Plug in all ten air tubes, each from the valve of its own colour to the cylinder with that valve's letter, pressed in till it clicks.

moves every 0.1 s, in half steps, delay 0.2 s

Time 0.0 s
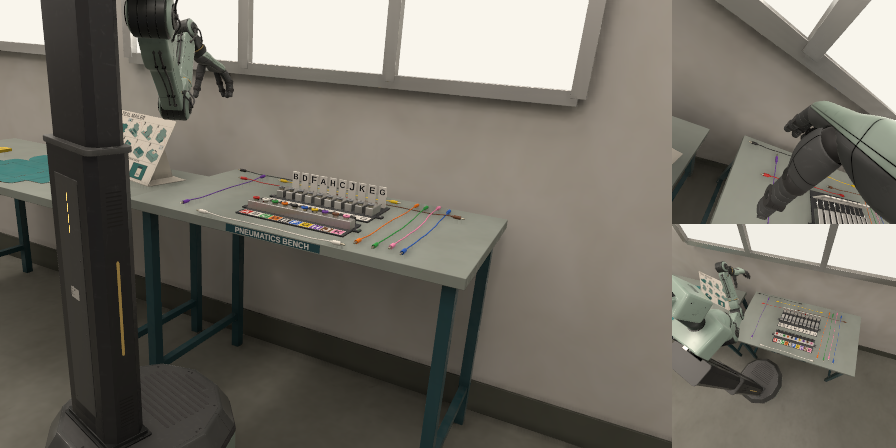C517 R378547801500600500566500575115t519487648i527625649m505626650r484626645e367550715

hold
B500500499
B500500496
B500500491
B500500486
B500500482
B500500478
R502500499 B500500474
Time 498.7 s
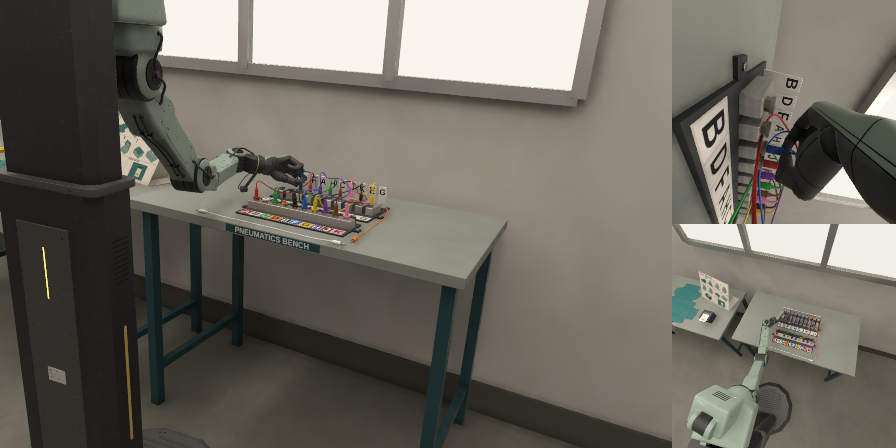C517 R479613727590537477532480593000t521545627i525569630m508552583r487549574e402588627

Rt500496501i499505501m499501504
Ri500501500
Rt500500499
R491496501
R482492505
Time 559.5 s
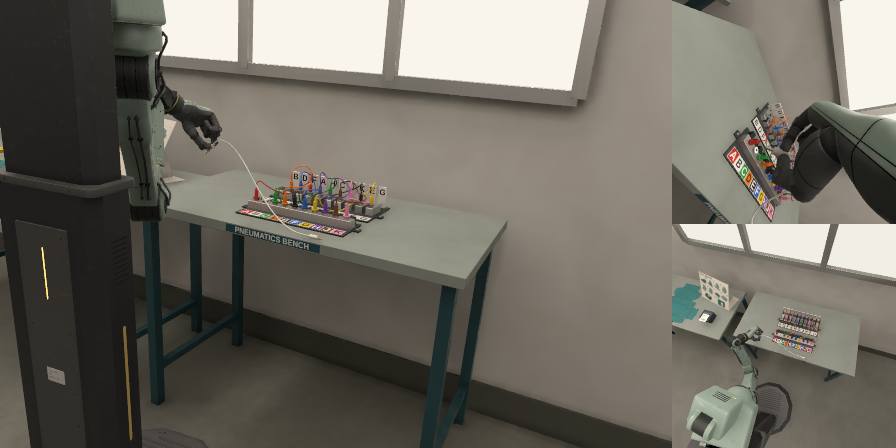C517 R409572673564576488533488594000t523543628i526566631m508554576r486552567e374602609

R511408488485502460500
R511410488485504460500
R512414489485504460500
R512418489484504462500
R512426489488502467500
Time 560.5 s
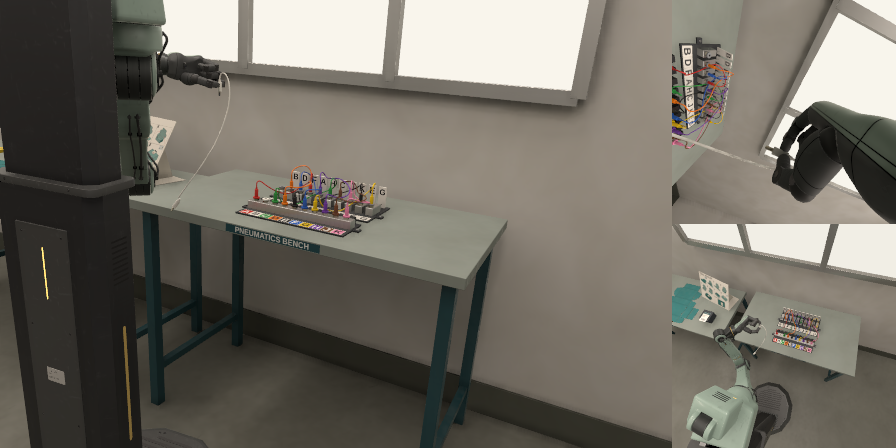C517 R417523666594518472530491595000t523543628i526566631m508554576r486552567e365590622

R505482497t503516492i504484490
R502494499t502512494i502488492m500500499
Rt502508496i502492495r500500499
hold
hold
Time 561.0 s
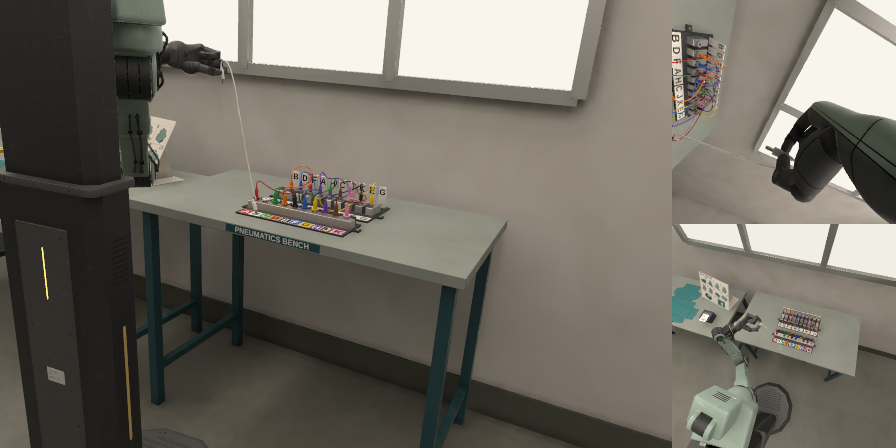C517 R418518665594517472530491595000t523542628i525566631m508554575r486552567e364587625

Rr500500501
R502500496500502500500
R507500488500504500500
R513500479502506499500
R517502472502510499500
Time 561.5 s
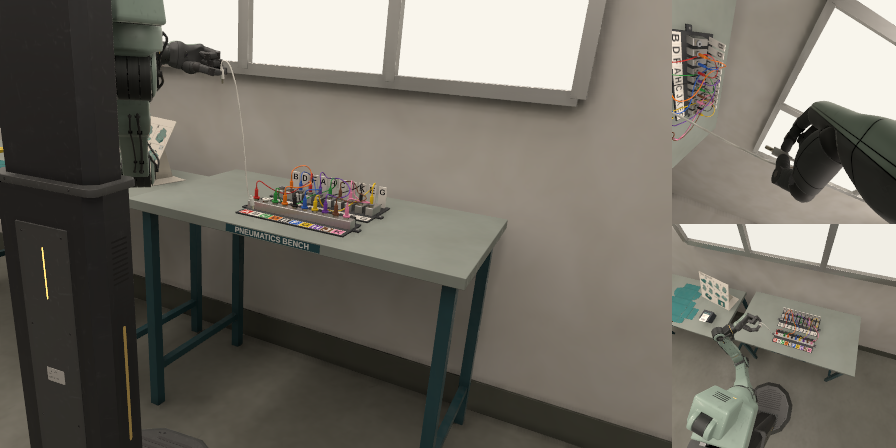C517 R418518665594517471531491595000t524542628i525566631m508554575r486552567e364587625

R520502465500512500500
R521502459500514500500
R523502455502516499500
R528502449502516499500
R531506443502516499500
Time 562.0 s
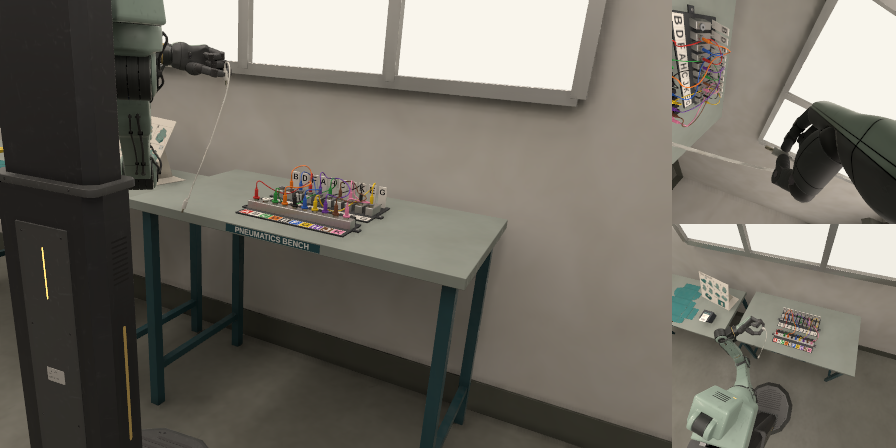C517 R423518655591517461541490591000t524542628i525566631m508554575r486552567e367589624

R533514439502516499500i501491495m500500501
R533526439500518500500t501510495i502489494
R531548445498518501500t501512494i502488492
R526568456498518501500t501514493i502486491
R515582473498518501500t502516492i503484490
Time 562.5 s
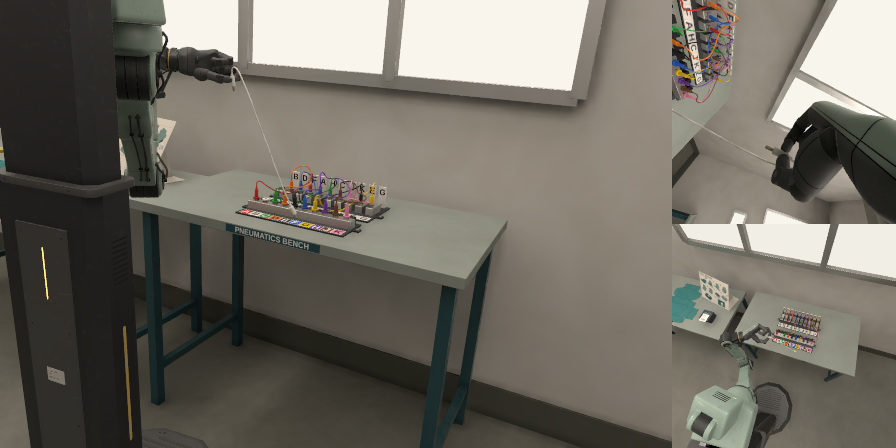C517 R432523638583517448554489583000t524542628i526566631m508554576r486552567e374596618

R507588488499518503500t502518491i503483489
R503586498499518503500
R502580503499516503500
R502574503499516503500
R504566509498512501500
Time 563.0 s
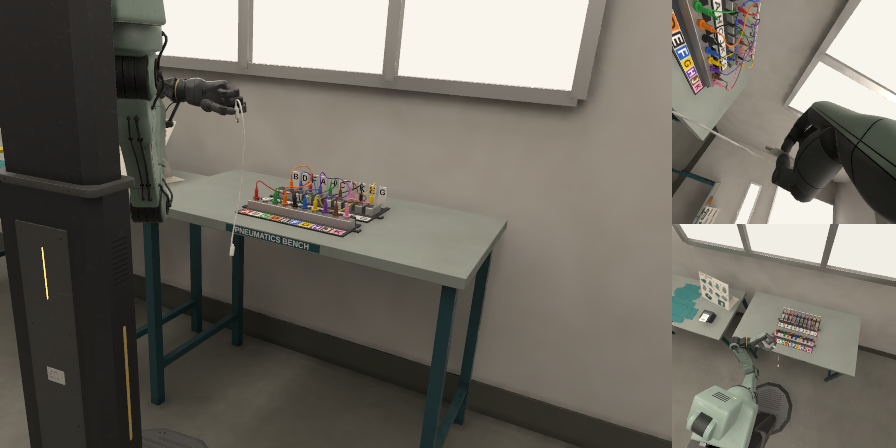C517 R435546632573517434568490573000t523543629i525566631m508554576r486552567e380608600

R509552535500496500500
R514540560501482502500
R517540578501478504500
R521548587501474504500
R526554599499472503500
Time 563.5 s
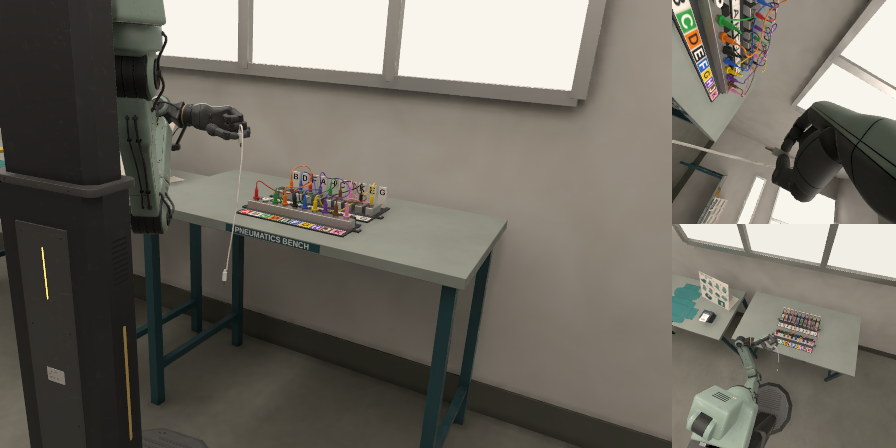C517 R438563644575518436566492575000t523543629i525566631m508554576r486552567e383610596

R528556605499472503500
R527560607501474504500
R526564606501474504500
R524568600501472504500
R522572586499472506500
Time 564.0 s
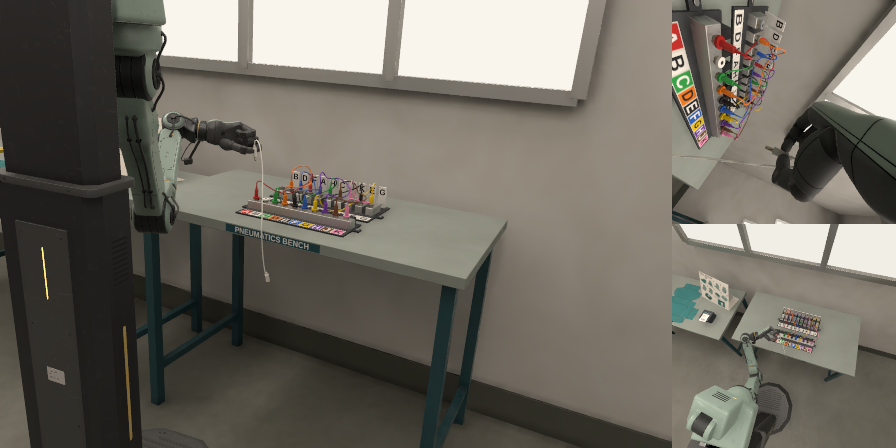C517 R446580673587519455547494588000t523543629i525566631m508554576r486552567e385609598

R517574568501474504500
R513574551502476506500
R507568532501478504500
R502558518502480503500
R500546507502484503500
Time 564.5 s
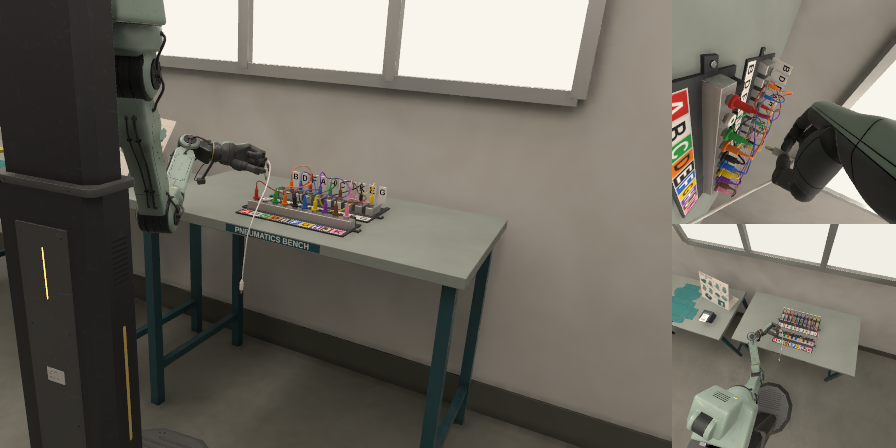C517 R450599690593523472530497595000t523543629i525566631m508554576r486552567e388611595

R500530500501490502500
R500518500500494500500t501513494i502487492m500500499
R500510500500496500500t501508496i502491494r500500499
Rt500509496i501490495
hold
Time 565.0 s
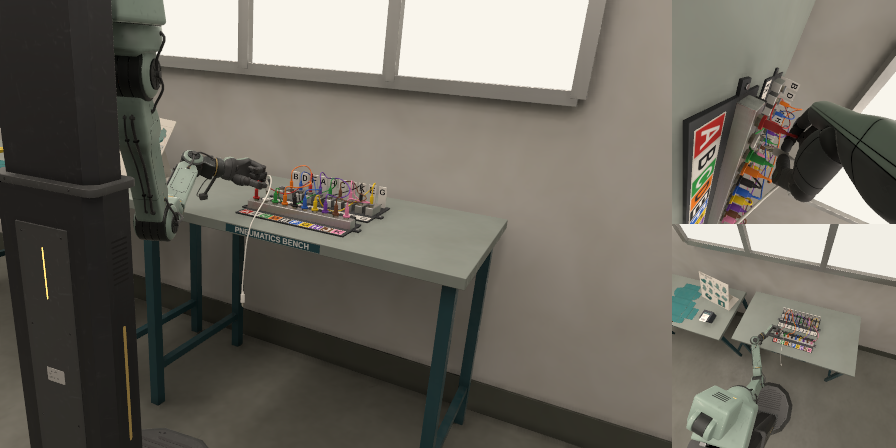C517 R451609692595524481520496598000t523543629i525566631m508554575r486552567e388613589

hold
hold
R499508503498498501500
R498516504497498502500
R497516502
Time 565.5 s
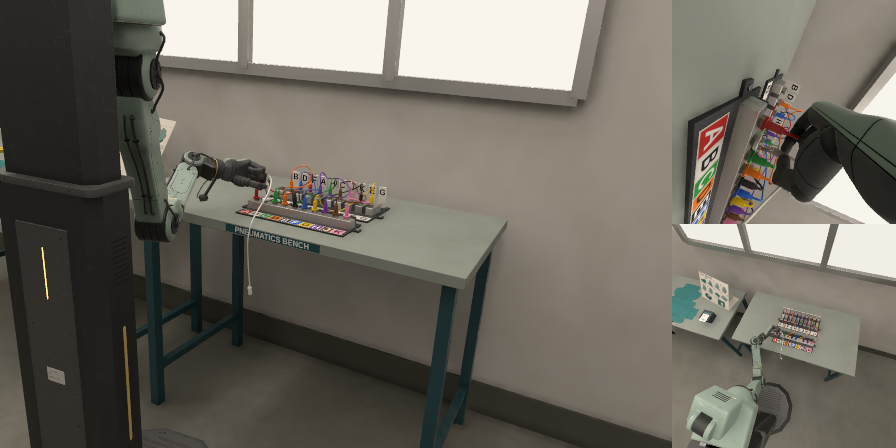C517 R450609692595524482519496598000t523542629i525566632m508554575r487552566e389613589

R498510501
R500508500t501510495i502489494m500500501r500500501
R500508500t501512494i503488493
R500508500t501514493i503486492
Rt502516492i503484490
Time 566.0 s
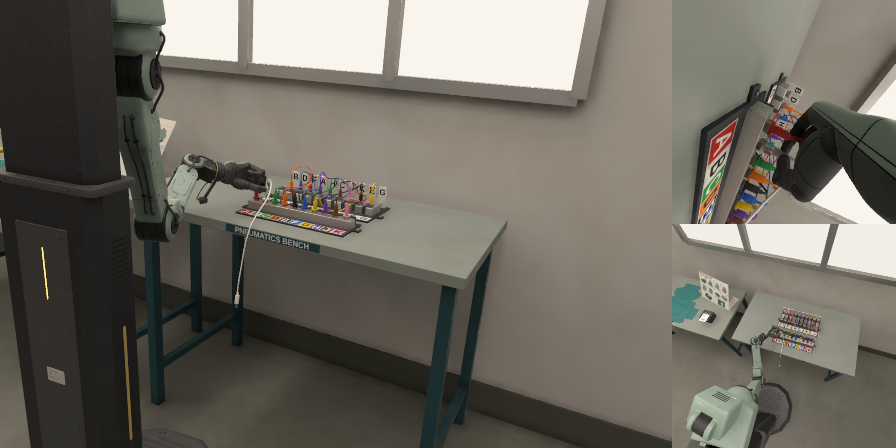C517 R450612693595525482519497598000t523542629i525566632m508554576r487552567e389613589

Rt502517491i502483489
R499504498t503519489i504481487
hold
hold
hold
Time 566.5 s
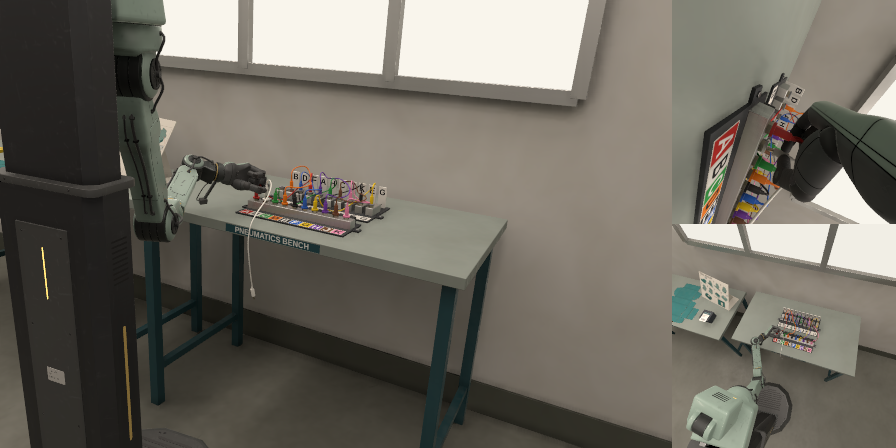C517 R450613693595525482519497598000t522543629i525566632m508554576r486552567e389613589

hold
hold
R500506500
R500508500t503523487i505478485
Rt503524486i505477484
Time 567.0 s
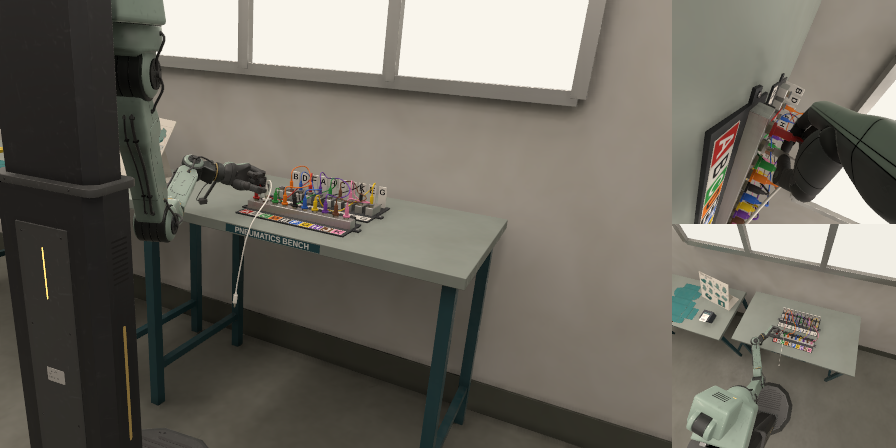C517 R450613693595525482519497598000t522543629i525566632m508554576r486552567e388613589

hold
hold
hold
hold
hold
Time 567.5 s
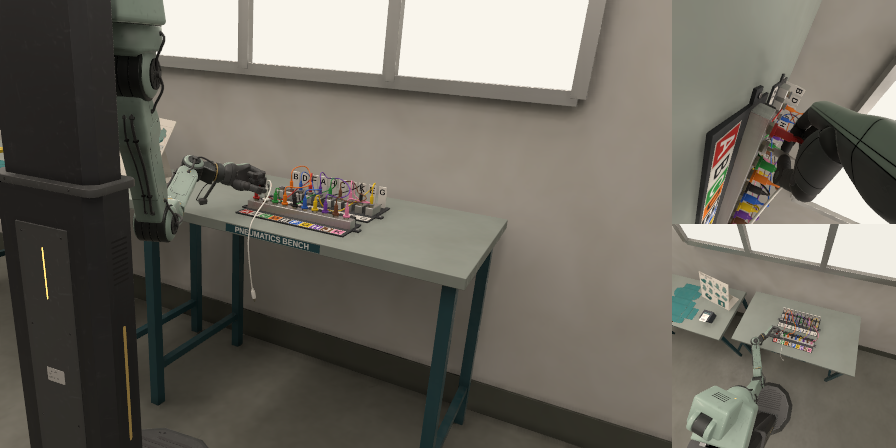C517 R450613693595526482519497598000t522543629i525566632m508555576r486552567e389613589

R500510500t505526484i506474481
R500514500t505528482i507473479
R501516497
R502518499i507472478
R500518500t505529481
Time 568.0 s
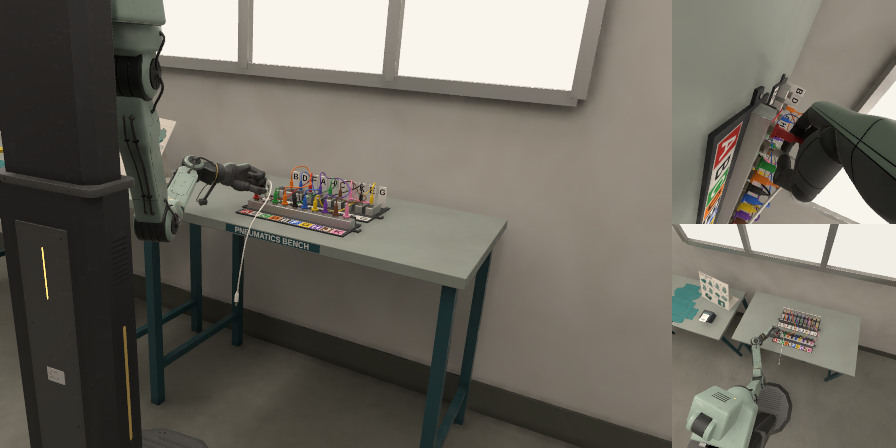C517 R450614693595526482519497598000t522543629i524566632m508555576r486552567e388613589

R499520498
hold
hold
hold
hold
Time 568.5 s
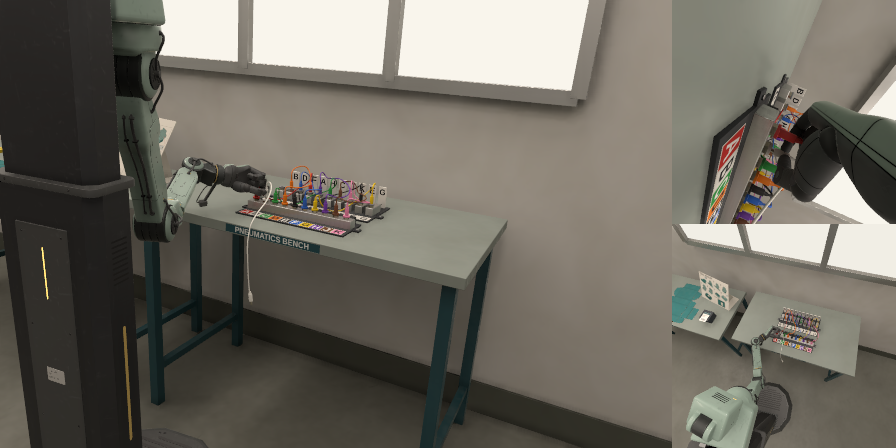C517 R450615693595526482519497598000t521543629i524566632m508555576r486552567e389613589

hold
R500508500
R500500500t506528482i507473479
Rt504521487i505480485m500499502r500499503
Rt501507495i501496494m500499504r500497507
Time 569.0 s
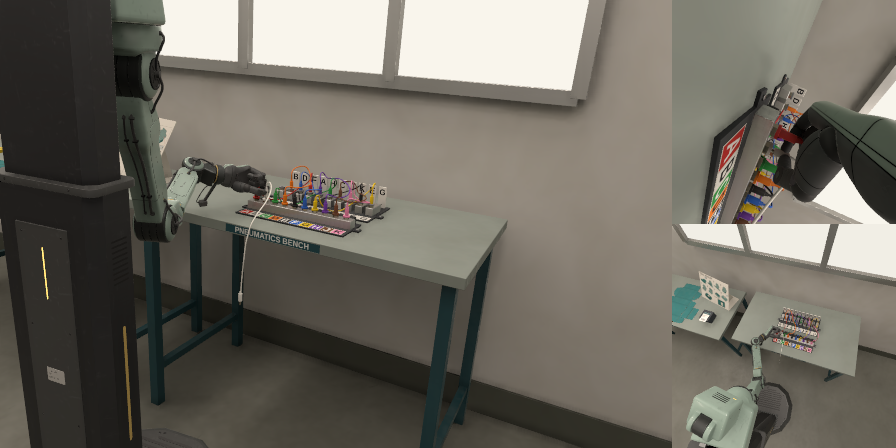C517 R450615693595526482519497598000t521543629i524566632m508555577r486552567e389613589

R499502498t500497499i499507498m500499507r500498507
Rt500495500i499509499m500499506r500497508
Rt500494501i499509500m500499506r500499506
Ri499504500m499500505
Rt500499500m499500506
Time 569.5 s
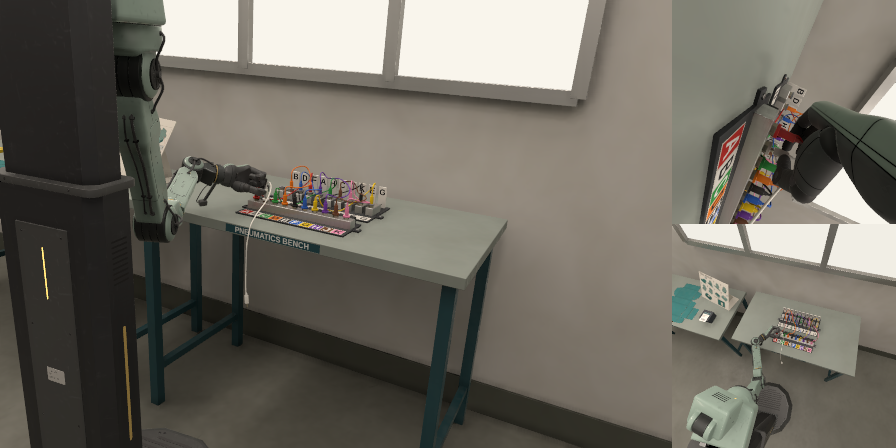C517 R450614693595525482519497598006t522539628i524575630m508553585r487548578e388613588

R502502499500500500500i500499500m500500507r500500501
R504494499511502505500t500501500m500500507
R506486498520506508500
R505482497524508510500m500499499
R505482497522508511500m500500496
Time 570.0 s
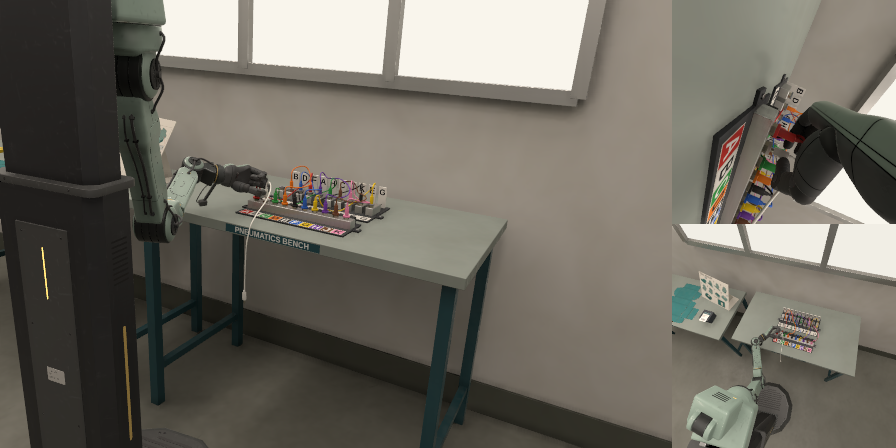C517 R450614692594529483520492598007t522538629i524575630m508553594r487548580e389613588

R503490498514504507500
Rm500500498
Rm500500499
R500500500t500501500i500499500
Rt500504500i500495500
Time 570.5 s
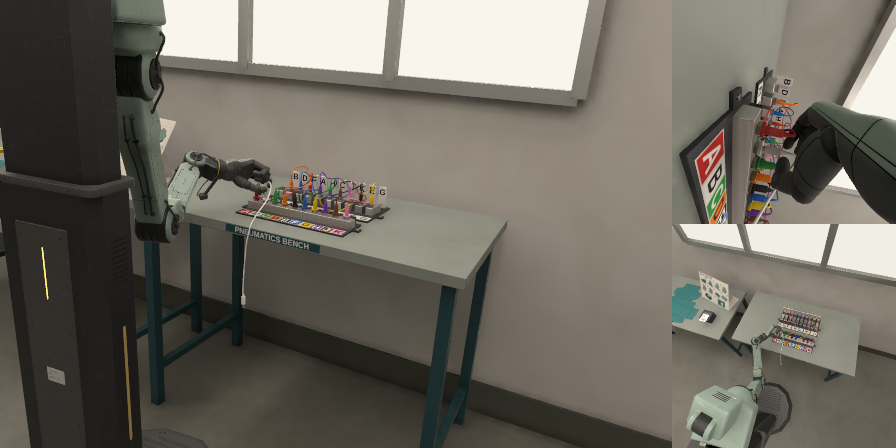C517 R451611692591537483525481595006t522538629i524575630m508553590r487548580e389613588

hold
Rt500504500i500495500
Rt500503500i500495500
Ri501495500
Rt500498500i501495500
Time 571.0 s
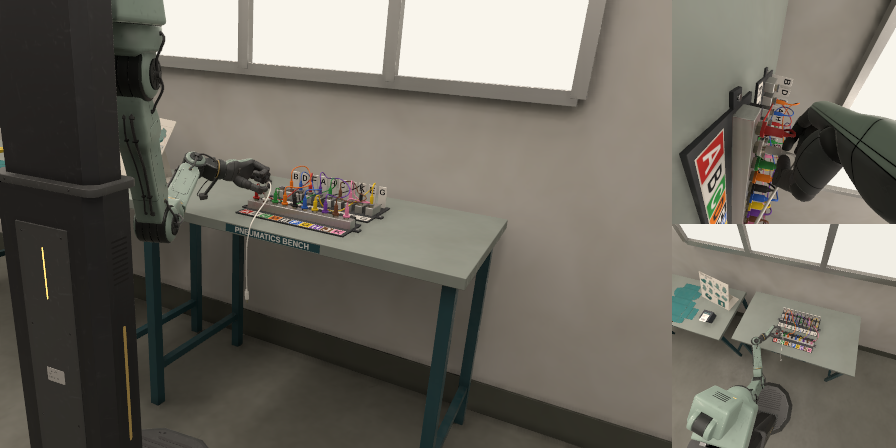C517 R451611692591537483525481595000t522543629i524569631m508553590r487548580e389613588

Rt501502498i501497498
Rt501509495i501492495m500500496r500500497
Rt502515493i502488493r500500496
Rm500500496
R500504500t502513494i502489494m500500496r500500496
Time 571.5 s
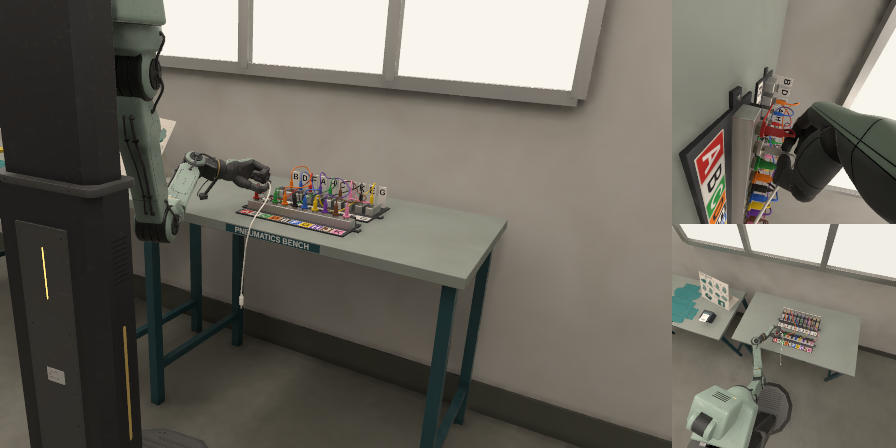C517 R451611692591537483525481595000t522544627i525565629m508553588r487548578e389613588

R500510500i502489494m500500496
R500512500t503514493i503487493m500500496r500500497
R499516498t503516492i503485491m500500496r500501497
R501520497t504518490i504483489m500500496r500501497
R502522499t505520489i504481488m500500497r500501497
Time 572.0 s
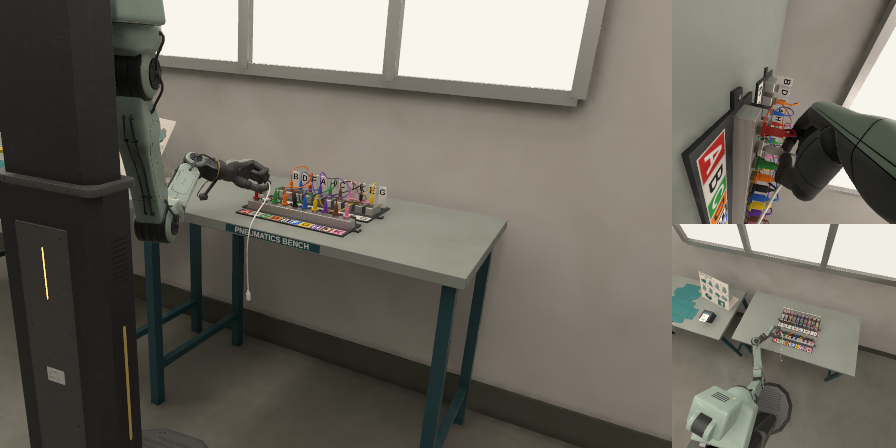C517 R451612692591537484525480595000t521546627i525565630m508553581r487548573e389613588

R502524499t505520488i504480487m500501497r500501497
R501528497
R501528497m500501498r500501498
R501528497
R501532497
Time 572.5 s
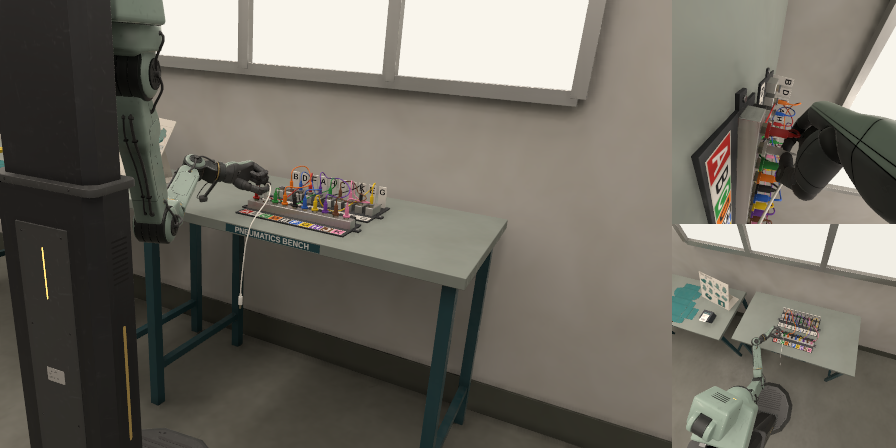C517 R451613692591537484525479595000t520547627i525565630m508554577r487550568e389613587

R501536497
hold
hold
R501518497
R501504497t506518489r500501500
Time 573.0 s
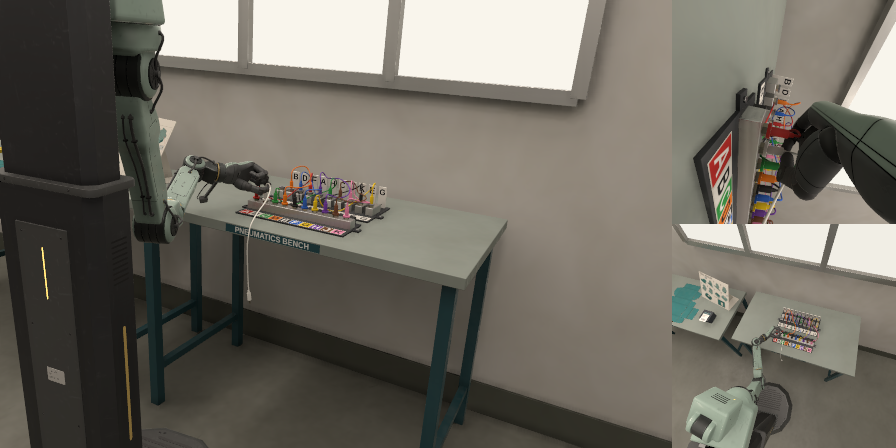C517 R451614691591538484525478594000t519548627i525566630m508554576r487551567e389613587

R501502497t505512493i503486491m500499503r500500503
Rt503499499i500500498m500498508r500499506
Rt502489502i498510500m500499508r500499509
Rt502488503i499511501m500500506r500499507
Rt501488502i498511501r500499506
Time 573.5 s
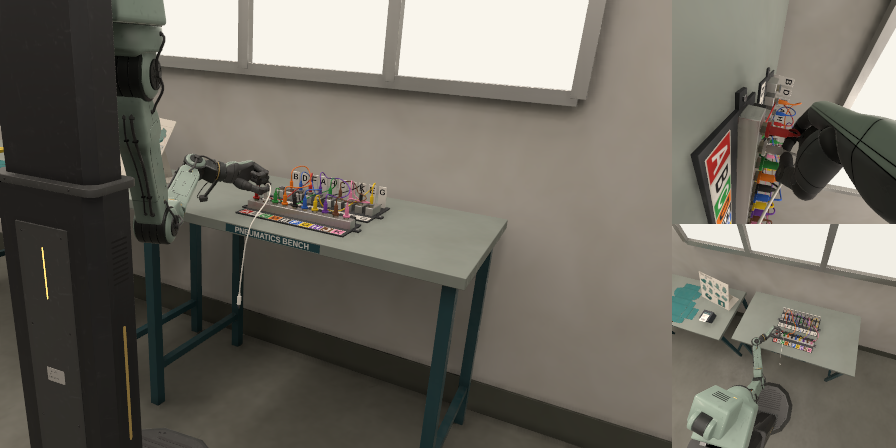C517 R451613691591537483525481595000t521545627i525569629m508552582r487550573e389614587

Rt500496501i499504501m500500503
Ri499500500m500500505r500499502
R499500498t500500499i500499500
R491496501t500500499
R483490504
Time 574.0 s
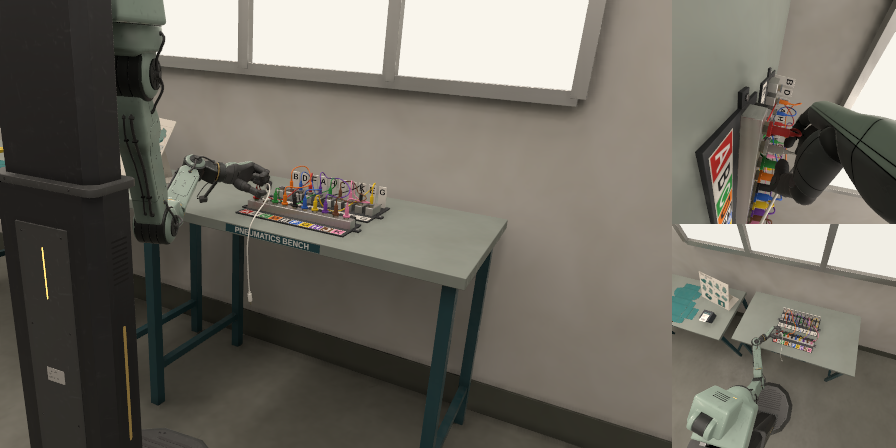C517 R451614691591537483525481595011t522535629i523578631m508552588r487548579e389614587

R476482504
R472474505
R466468506
R460468508
R457468508
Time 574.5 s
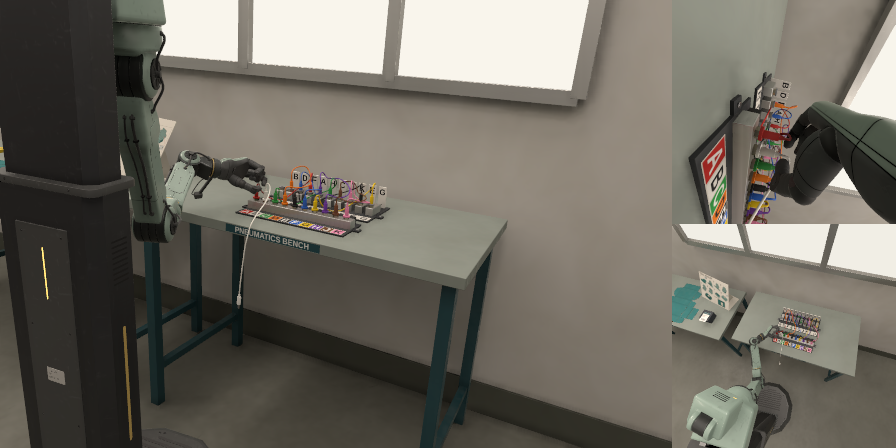C517 R445609692591537484525481595011t522535628i523578631m508553589r487548580e387613589

R460468508
R475480505
hold
hold
hold
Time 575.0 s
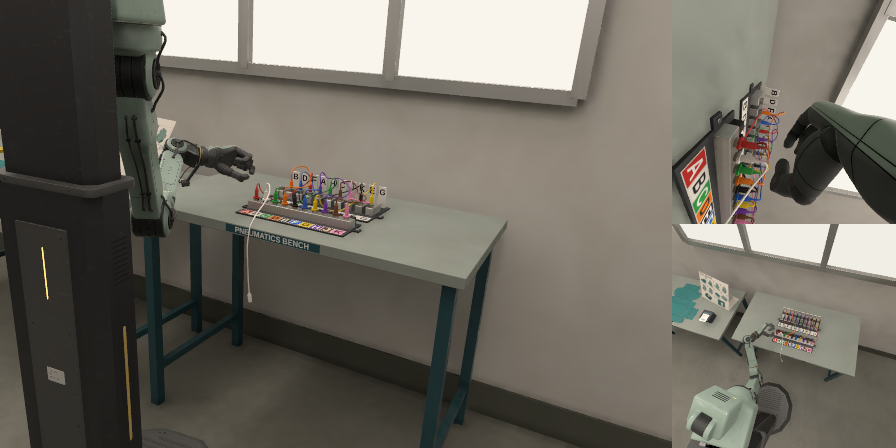C517 R436602694591537483525481595011t522535628i523578631m508553589r487548580e384611593

hold
hold
hold
hold
hold
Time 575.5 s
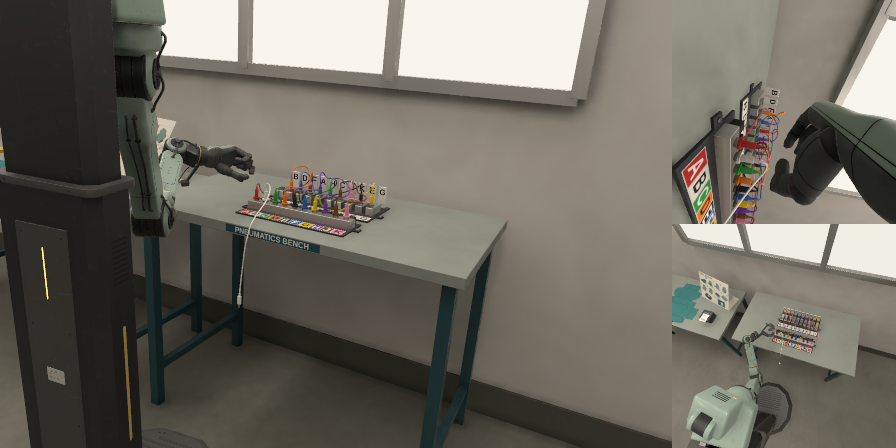C517 R436602694591537483525481595011t522535628i523578631m508553589r487548580e384611593

hold
hold
hold
hold
hold
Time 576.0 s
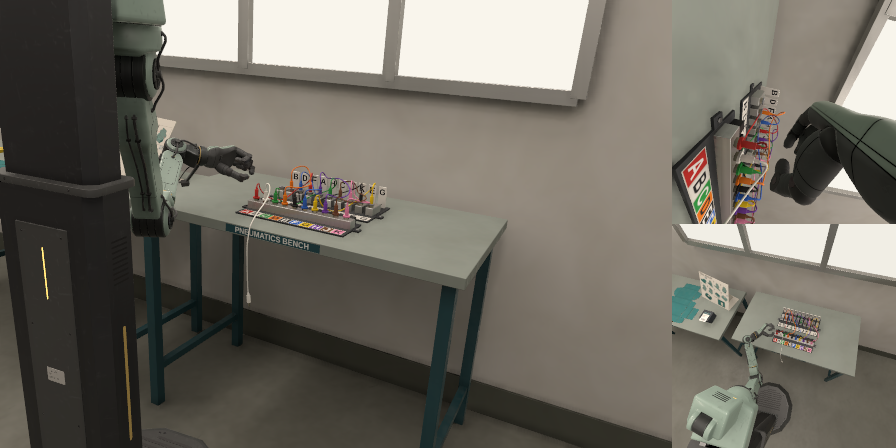C517 R436602694591537483525481595011t522535628i523578631m508553589r487548580e384611593

hold
hold
hold
hold
hold
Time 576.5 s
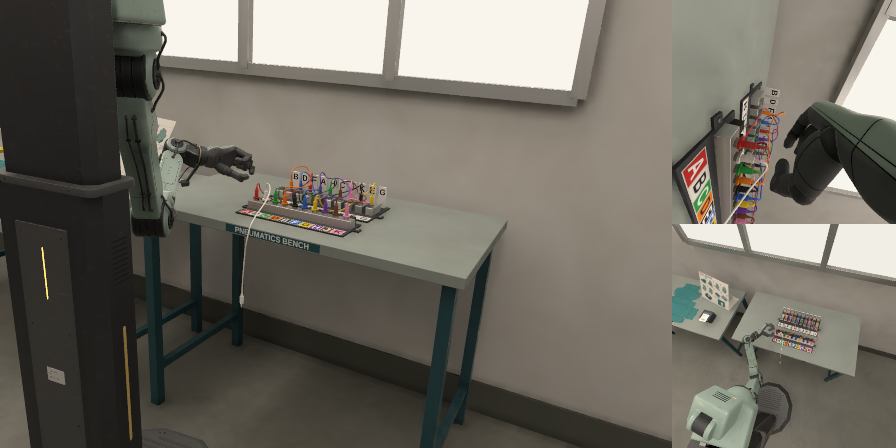C517 R436602694591537483525481595011t522535628i523578631m508553589r487548580e384611593

hold
hold
hold
hold
hold
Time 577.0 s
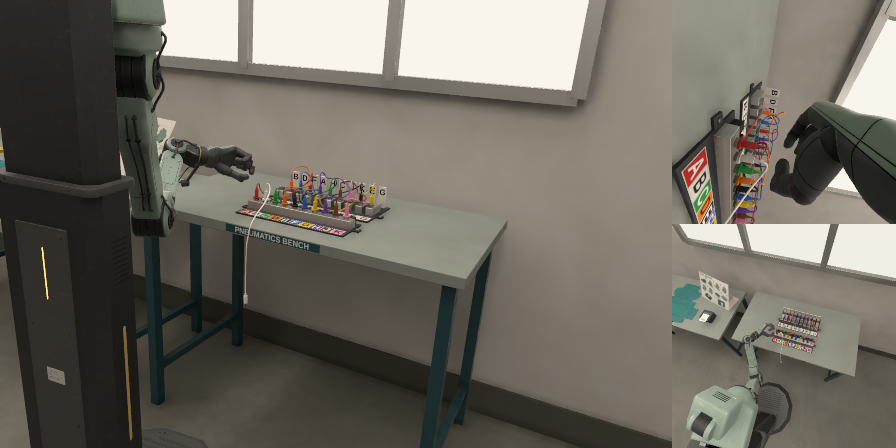C517 R436602694591537483525481595011t522535628i523578631m508553589r487548580e384611593

hold
hold
hold
hold
hold
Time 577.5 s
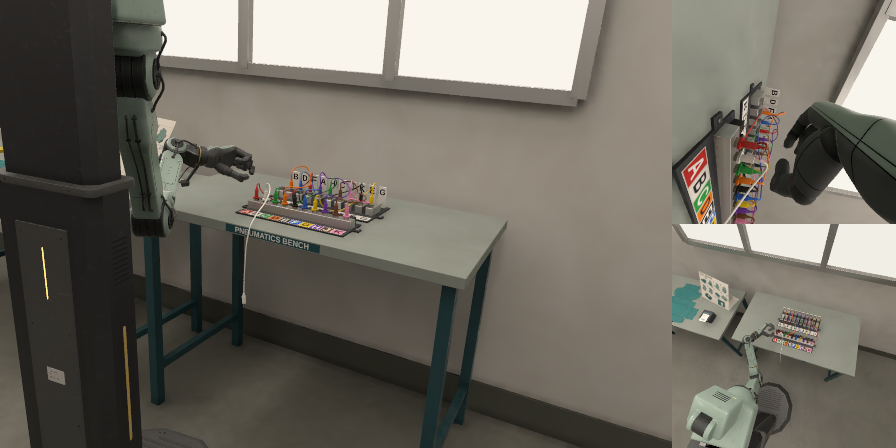C517 R436602694591537483525481595011t522535628i523578631m508553589r487548580e384611593

hold
hold
hold
hold
hold
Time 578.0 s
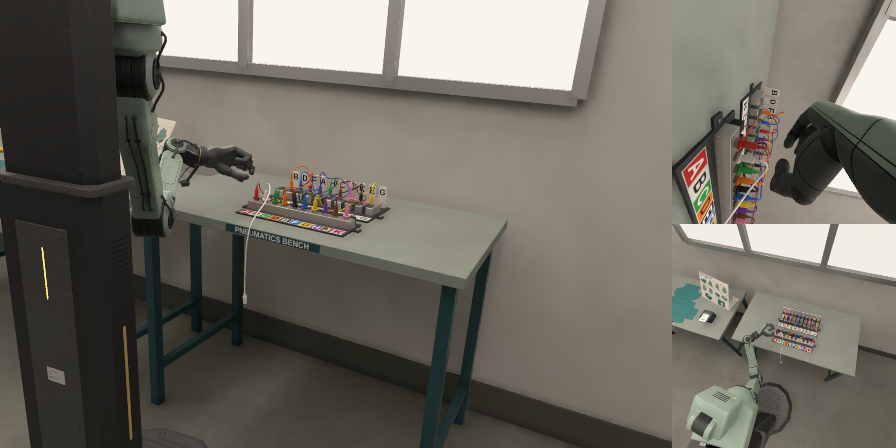C517 R436602694591537483525481595011t522535628i523578631m508553589r487548580e384611593

hold
hold
hold
hold
hold
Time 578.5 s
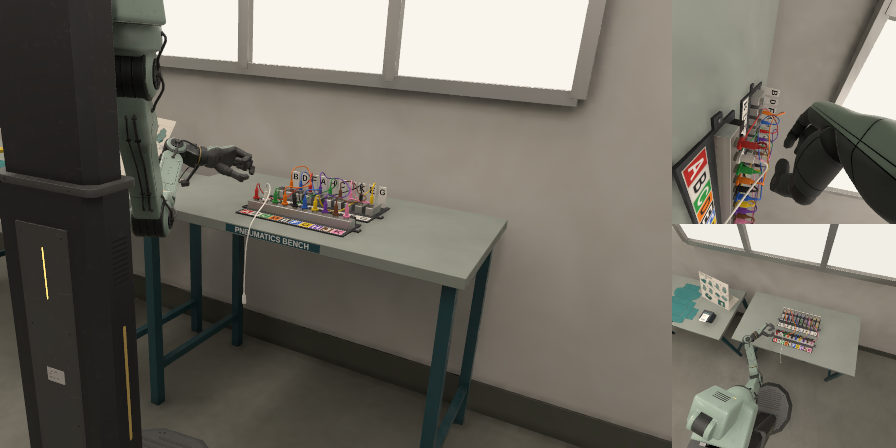C517 R436602694591537483525481595011t522535628i523578631m508553589r487548580e384611593

hold
hold
hold
hold
hold
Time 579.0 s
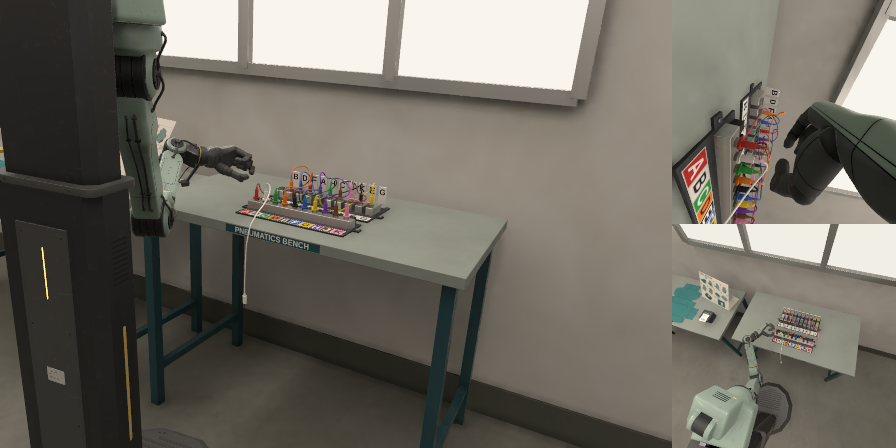C517 R436602694591537483525481595011t522535628i523578631m508553589r487548580e384611593

hold
hold
hold
hold
hold
